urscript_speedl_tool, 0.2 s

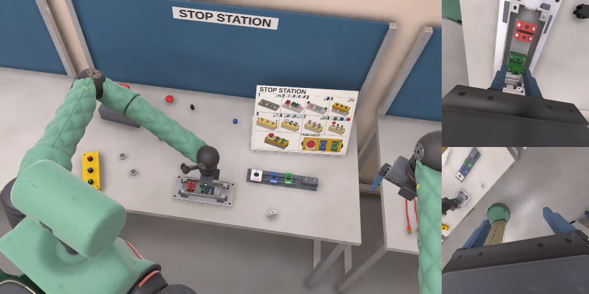R 442 875 424, 0 100 0, 80 0 -59, 110. L -28 1459 764, 0 100 0, 15 0 99, 35. Base. Camera 1525, 1 84 54, 100 -2 0

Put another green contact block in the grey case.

speedl(in_tool([0.003, 0.000, 0.001, 0.00, 0.00, 0.00]), a=5) # right
rq_move(0) # right
speedl(in_tool([-0.002, -0.001, 0.051, 0.00, 0.00, 0.00]), a=5) # left
rq_move(198) # left
set_base([0.000, 0.000, 0.00])
